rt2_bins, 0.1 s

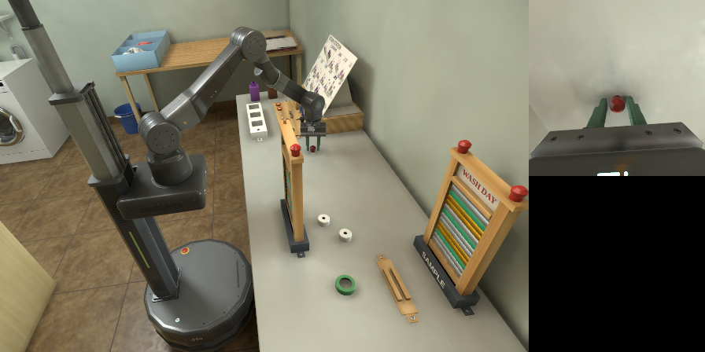R 649 209 20, 0 0 -100, -97 26 0, 35. Base. Camera 358 -955 814, 4 78 -62, 99 -12 -9

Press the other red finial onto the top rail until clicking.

0 128 128 128 128 128 128 254 128 128 128
